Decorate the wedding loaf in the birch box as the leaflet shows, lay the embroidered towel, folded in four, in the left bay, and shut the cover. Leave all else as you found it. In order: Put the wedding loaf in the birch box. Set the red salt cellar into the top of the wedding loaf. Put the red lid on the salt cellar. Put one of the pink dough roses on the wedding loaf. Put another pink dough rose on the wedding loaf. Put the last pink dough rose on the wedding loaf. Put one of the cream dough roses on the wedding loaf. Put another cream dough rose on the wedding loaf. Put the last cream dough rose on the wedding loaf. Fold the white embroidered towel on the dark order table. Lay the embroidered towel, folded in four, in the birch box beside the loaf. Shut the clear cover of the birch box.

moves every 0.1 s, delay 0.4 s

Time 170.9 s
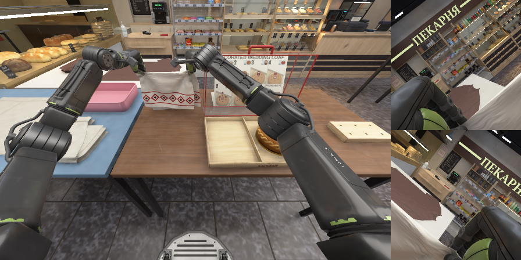C545 R496562410485584553478445581000t517534622i521547625m503543624r488547622l473588609e559556310 L441562410514584553479555419000t516468623i521455624m504455624r488453622l472451609e408565299

R500524487498500499500e509512500 L498523487498500501500e488511491
R500532482497501499500e513517499 L498531482497500501500e485516487
R500533479496501499500 L498533479496500501500
R501532473495500499500 L499532472495500501500
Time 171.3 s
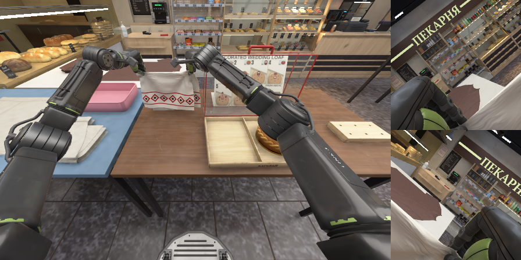C545 R496562410485584553478445581000t517534622i521547625m503543624r488547622l473588609e559556310 L441562410514584553479555419000t516468623i521455624m504455624r488453622l472451609e408565299

R501528467493500498500 L500528466494500502500
R502522459492500498500 L500521459492500502500
R501517454491500498500e518507496 L500516455490500502500
R502515453490500497500 L501515452490500503500
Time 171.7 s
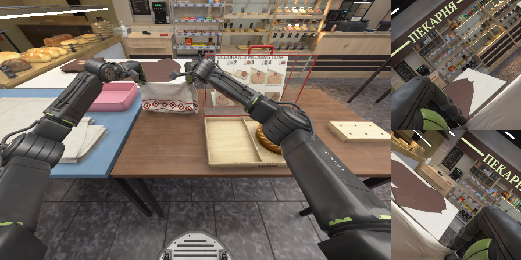C545 R495571405487585551478448582000t517534622i521547625m503543624r488547622l473588609e564562310 L441571405513585550478552417000t516468623i521455624m504455624r488453622l472451609e402571293

R502515453489500497500 L502516452490500503500
R502518454490500497500 L501517454490501502500
R501520455491500498500 L501519456490501502500
R502522458491500498500 L501522458491500502500
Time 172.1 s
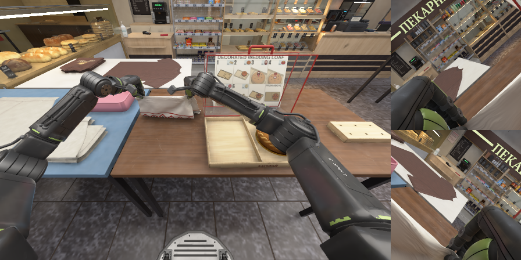C545 R495582390489590543477456587000t517534622i521547625m503543624r488547622l473588609e571568308 L440582390511590542477544413000t516467623i521455624m504455624r488453622l472451609e393575284

R502523460491500498500e505508497 L501524460492500502500
R501525462492499497500 L501525462492500502500
R501526464493499498500 L501527463492500502500
R502528464493500498500 L501528463493500502500e489495480
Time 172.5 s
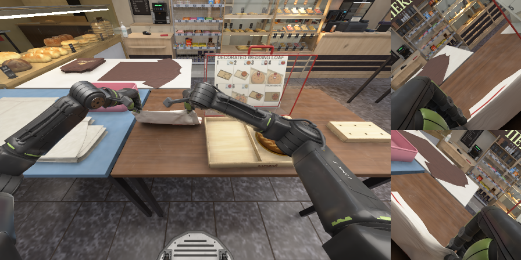C545 R495589370492595531475468592000t517535622i521547625m503543624r488547622l473588609e575571307 L440589370508595530476531408000t516467623i521455624m504455625r488453622l472451609e385576275

R502527465494500498500 L501528464493500502500e489495480
R501523467495500498500 L501524466494500502500
R501519471495500499500 L501521469495500502500
R501515474496500499500 L500518472496500501500
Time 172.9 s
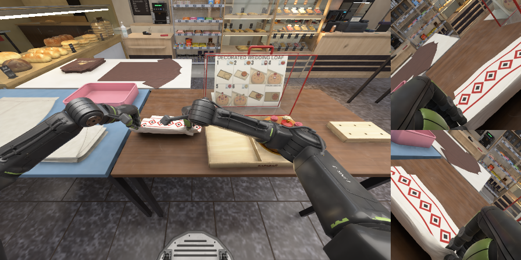C545 R495601352495598519474481595000t517535622i521547625m503543624r488547622l473588609e578576305 L440601352505598519475520405000t516467623i521455624m504455625r488453622l472451609e380576266

R501513476497500499500t502527488m502495496 L501515475496500501500t503471487
R501510477497500499500t501519493i499490495m501501499r499504500l499497501e500505498 L501511477497500501500t502478492i499508496m500501498r499495501l499496501
R501507480t499503499i500507500m500514501r498514501l500491501 L500508479497500501500t500495498i500490501m500486501r500490500l499488501
R501504483498500499500t498491502i500519501m499522503r498522502l501486500 L501504482497501501500t500506501i500479502m500481502r499481500l500481500
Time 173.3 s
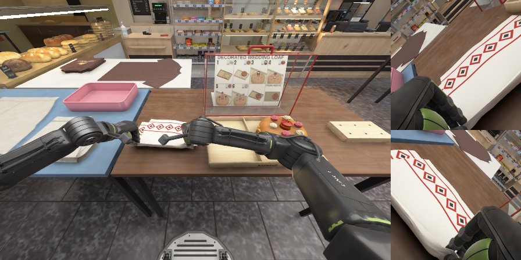C545 R495610339497599512474488596000t517535622i521547625m503543624r488547622l473588609e578582303 L440610340503599512475513404000t516467623i521454624m504454625r488453622l472451609e376574258

R501502485497499500500t497488502i498515500m500523502r500517500l502486499 L501501484497501500500t499510501i500480501m501485500r500484500
R501500486497499500500t498487502i498516499m501513500r501508499l501493499 L501500486497500500500i500483500m500487500l501492499
R501499486498500499500t500495501i499507500m501506499r501504499l500496499 L501500486i500494500m500494499r501495500l501495500
R500499486498500499500i500503500 L502500486498500501500t500501501l501497500
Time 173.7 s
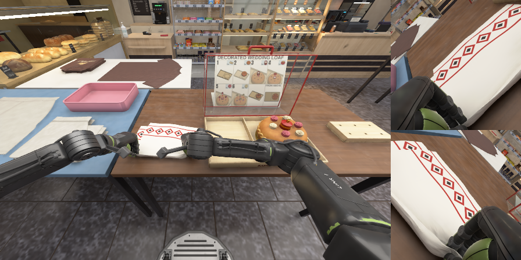C544 R495616329499600507474493596000t517537622i523550625m504547624r487551622l472585610e578586302 L440616329501600507475507403000t516465623i521452624m504451625r487449622l471446610e374572253

R500499487498500500500 L501499487498500501500i500501500
R501499492 L501498492
L502499497499500500500
hold
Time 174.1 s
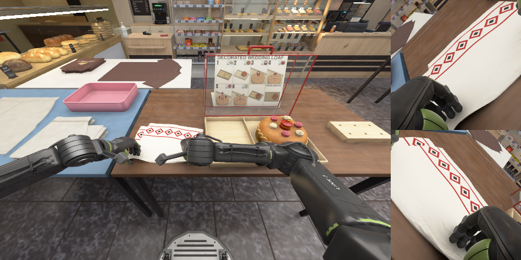C544 R495617323499600504474496596029t514525624i521568625m504568625r487567622l473572610e577587302 L440617323501600504475504403028t515475624i521431625m504432625r487433622l472431609e372570250

L501499500
hold
hold
R500486499t500488500i500512500m500511500r500511500l500510500 L501486499t500511499i500489500m500489500r500489500l500490500
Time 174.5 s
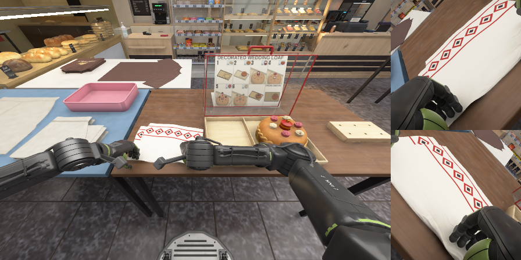C544 R495617319500600502474498596029t515525625i521568625m504569625r487569622l473571609e577588302 L440617319500600502475502403028t515475625i521432625m504432625r488431622l473429609e372569249

R500474500t500482500i500518500m500516500r501512500l500518500 L501474499500501500500t500518499i500482500m500484500r500482500l500483500
R499467506500497500500m500516500r501512500e496479509 L501467499500505500500m500484500
R497467515500493500500r500509500 L502467499500509500500t500510500
R493470531500487500500m500503500 L503472499500516500500l500498500
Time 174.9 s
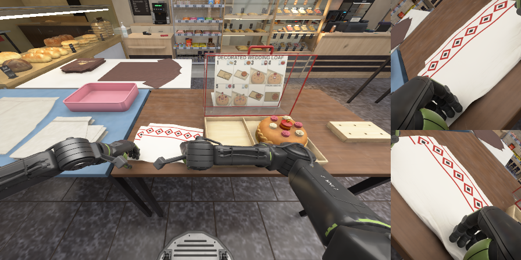C544 R495617319500600502474498596029t515525625i521568625m504569625r487570622l473571609e577588302 L440617319500600501475501403028t515475625i521431625m504431625r488431622l473429609e372569249

R489475545500480500500 L505479499500523500500
R485478553500476500500 L507484499501526500500
R482480554500475500500 L510486500501526500500
R474484550500474501500 L515487502500526500500
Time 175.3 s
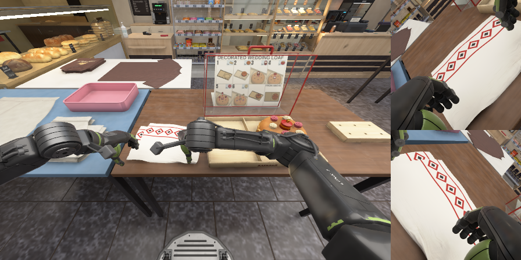C544 R494604324500600502467498594064t515507625i521586625m504586625r488584622l472589609e576580305 L441604319500600501465501406063t515492624i521414625m504414625r488414622l473412609e372566249

R468489545501473501500 L521489504500526500500l500499500
R465495537501474501500 L528491505500526500500
R466498530501477501500 L534493507500526500500
R473500522501482501500e461485501 L537495508500525500500
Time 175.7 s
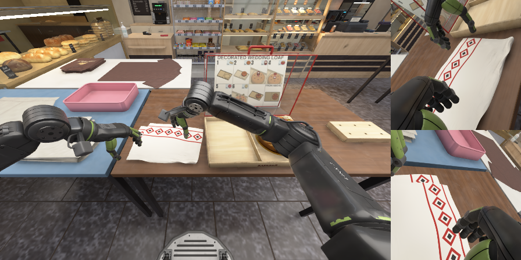C544 R488596343500600501440500580064t515507625i521586625m504586625r487586622l472589609e573572308 L443598319501600501436502423064t515493624i521414625m504414625r488414622l472411609e372565250

R481499515501487501500e470482500 L536496508500524500500
R491499507 L530496506501519500500
L522497504501513500500
R501499499501500500500 L512497501500507500500
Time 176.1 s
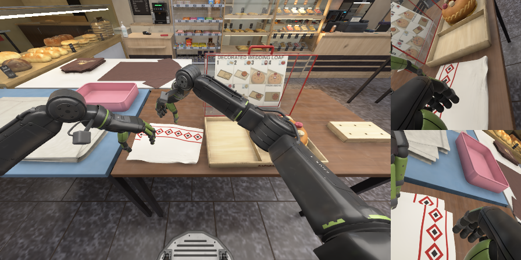C545 R472593361499600500413499549064t515507625i521586625m504586625r487586622l472589609e556567310 L456594322502600500409502458064t515493624i521414625m504414625r488414622l472411609e378571265

hold
hold
hold
R513499498 L490501507t500494500i500506500m500506500r500506500l500503500e497497497
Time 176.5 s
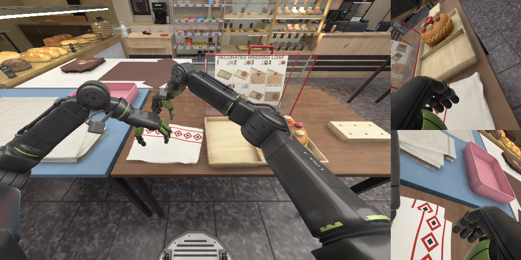C545 R468593364499600500409499542064t515507625i521586625m504586625r487586622l472589609e548562310 L467593324502600500402502482064t515493624i521414625m504414625r488414622l472412609e388575279

R525498498 L479503517t500488500i500512500m500512500r500512500l500510500e495496495
R535497500 L470505528t500488500i500512500m500512500r500512500
R536496499 L466507537501500501500t500489500i500512500m500512500r500512500
R531497499 L471511546t500490500i500505500m500505500r500505500l500506499
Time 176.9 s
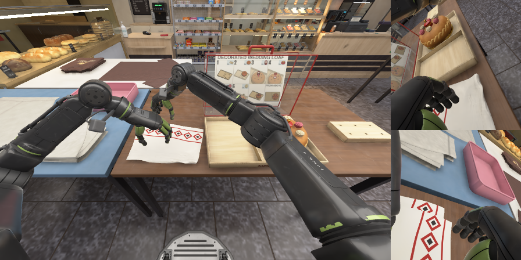C545 R468593364499600501409499542064t515507625i521586625m504586625r487586622l472589609e548562310 L467593325502600500402502483064t515493624i521414625m504414625r488414622l472412609e389575280

R522498499 L481514552t500498500i500505500m500505500r500505500l500508500
R512498499 L491516556t500497500i500503500m500503500r500503500l500504500
L496516557t500498500i500502500m500501500l500504500
L499515552501499501500t501488498i500505499m500503499
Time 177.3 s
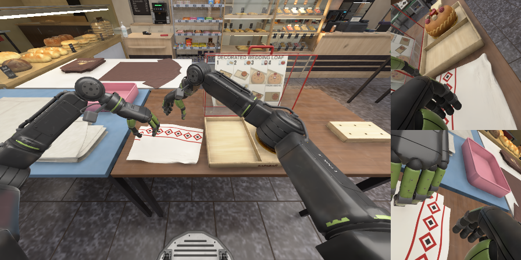C545 R482592364499600501409498542064t515507625i521586625m504586625r487586622l472589609e560564310 L454596339502600500402502483036t515480624i521428625m504428625r488428622l473422610e388574279

L500514547t500496499i500502500m500502500
L501516538t501491498i500506499m500504499
L501520528t500504501i500498501m500500501
L501523516
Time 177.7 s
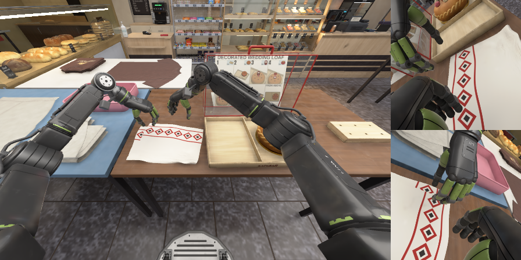C545 R486592364499600501409499542064t515507625i521586625m504586625r487586622l472589609e565565309 L450602360502600500402502483029t515476625i521432625m504432625r488432622l473428610e400575291

L501521506501500501500
L501515500i500499500m500499500
hold
hold
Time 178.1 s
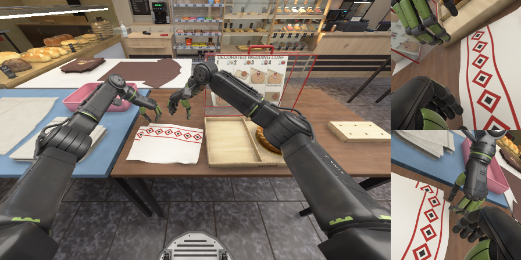C545 R486592364499600501409499542064t515507625i521586625m504586625r487586622l472589609e565565309 L449612377502600500402502482020t515469624i521435625m504434625r488432622l473430610e416571302

hold
hold
hold
L501498498
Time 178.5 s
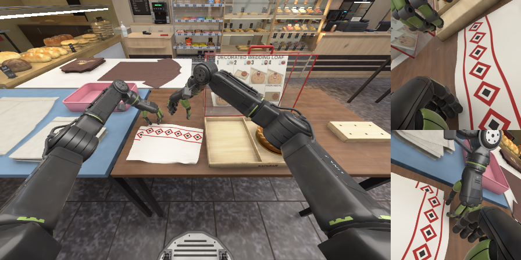C545 R486592364499600501409499542064t515507625i521586625m504586625r487586622l472589609e565565309 L450617378502600500402502482025t515473624i521433626m504433625r488432622l473430610e420572303

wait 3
L501499498
L501500498
L501501498
L501501498
L501501498
L501501498
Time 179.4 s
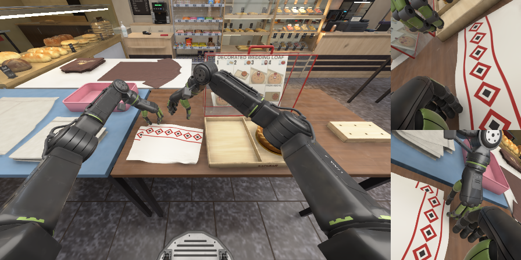C545 R486592364499600501409499542064t515507625i521586625m504586625r487586622l472589609e565565309 L450617378502600500402502482025t515473624i521433626m504433625r488432622l473430610e419573303

L498501498t500501500
L493501497500499500500
L489501495500497500500
L488501495
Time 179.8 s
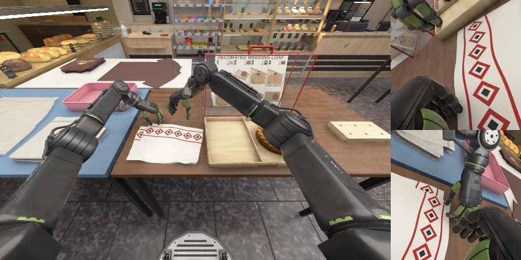C545 R486592364499600501409499542064t515507625i521586625m504586625r487586622l472589609e565565309 L450618378502600500402502482025t515473624i521433626m504433625r488432622l473430610e419573303

L488501495500498501500t499503501
L488501495500497501500
L488501495t499504501
L488501495499498500500
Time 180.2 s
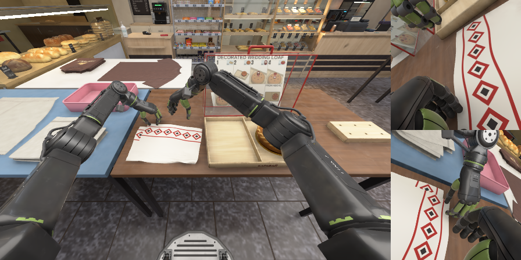C545 R486592364499600501409499542064t515507625i521586625m504586625r487586622l472589609e565565309 L447618378502600501402502480024t515472624i521433626m504433625r488432622l473430610e417574302

L491502496499498500500
Lt500504501
hold
Lt500505501
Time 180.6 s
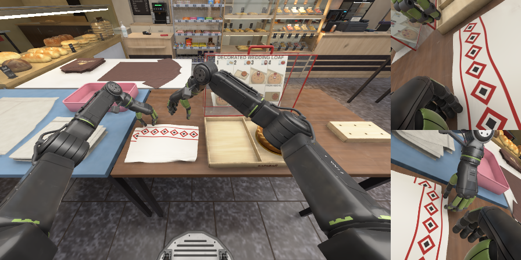C545 R486592364499600501409499542064t515507625i521586625m504586625r487586622l472589609e565565310 L442618377501600501403501477025t515472624i521433626m504433625r488432622l473430610e413575300

Lt500506500
L499496498500499500500t501517500i500489500m500490500r500490500l500490500
L497488497500497500500t501519499i500487499
L493485496501492499500t500511500i500490500
L488490494501485500500t499500500i500498500
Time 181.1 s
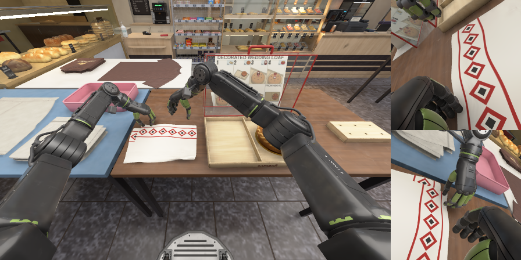C545 R486592364499600501409499542064t515507625i521586625m504586625r487586622l472589609e565565310 L440618376501600500403501475025t515472624i521433626m504433625r488432622l473430610e412575299

L484496493500481500500t500495500
L484498493500481499500
L489501495501485499500
L495506497500491500500
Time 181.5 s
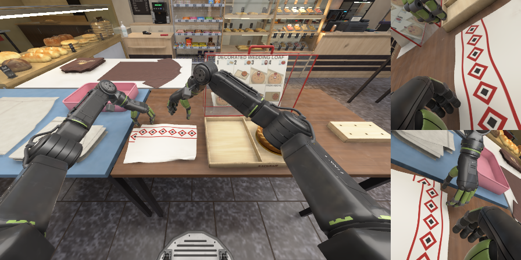C545 R486592364499600501409499542064t515507625i521586625m504586625r487586622l472589609e565565309 L439615376501600500404501472049t515488624i521423625m504424626r488424622l472421610e409575297

L499506498
hold
L500499499
hold
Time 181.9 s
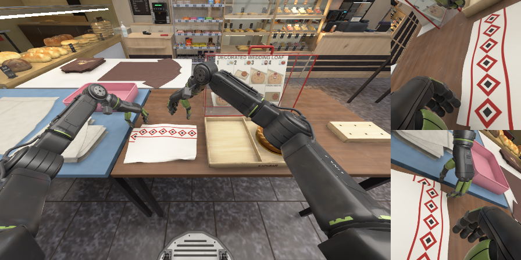C545 R486592364499600501409499542064t515507625i521586625m504586625r487586622l472589609e565565310 L432615373501600501416502446047t515484624i521422625m504423625r488422622l472420610e399578289

hold
hold
L502499499
L503500499501499501500
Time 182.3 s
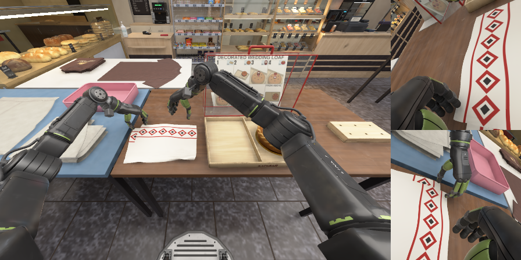C545 R486592364499600501409499542064t515507625i521586625m504586625r487586622l472589609e565565309 L431617373501600500417501444047t515484624i521422625m504423625r488422622l472420610e398579288

L504500499
L503500499
L502501499
L501502499
L501501499m500501500r500502500l500502500
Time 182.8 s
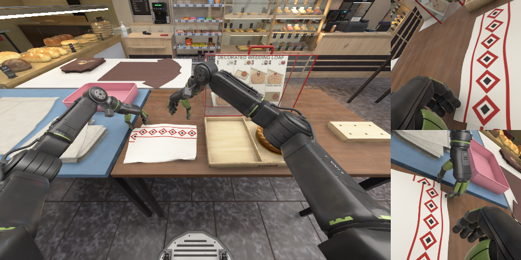C545 R486592364499600501409499542064t515507625i521586625m504586625r487586622l472589609e565565309 L431617373501600501418501443047t515484624i521422625m504423625r488422622l472420610e398579288

L502501499t500493500i500504500m500502500
L503500500t500495500i500505500m500505500r500505500l500503500
L504500500l500504500
L504500501t501488498i500507499m500505499r500506500l500507500
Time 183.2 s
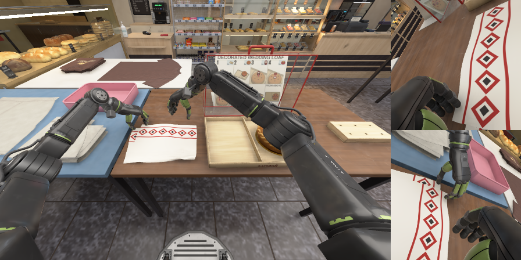C545 R486592364499600501409499542064t515507625i521586625m504586625r487586622l472589609e565565309 L432617373500600501418501443047t515484624i521422625m504423625r488422622l472420610e398580288

L503501501t502474493i500513497m500507498r500506500l500507500
L503501500t503466488i500518495m500510497
L503500500t502474490i500516496m500510498r500505500l500505500
L503500501t501486494i499511497m500508498r500505500l500505500
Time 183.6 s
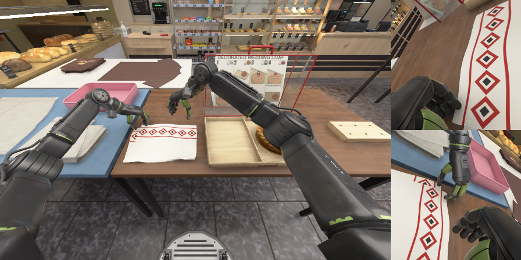C545 R486592364499600501409499542064t515507625i521586625m504586625r487586622l472589609e565565310 L432618374501600501418501443038t515480624i521427625m504427625r488426622l472423610e399580288

L503499501t501494498m500505499r500506500l500506500
L503500500t501496500i499509498m500504500r500506500l500506500
L504501501t501497500i500508498r500505500
Lt501498501i500507499r500504500l500504500
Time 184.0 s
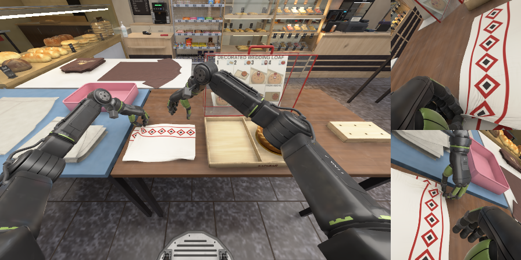C545 R486592364499600501409499542064t515507625i521586625m504586625r487586622l472589609e565565309 L433619374500600501418501443000t517451616i521441622m504437623r488433622l472431610e400580289

Lt501501502i500504500m500501501r500504500l500504500
L502500499t500518507i501492503m500495503r500496500l500496500
Li501491503
L501499499i501490503
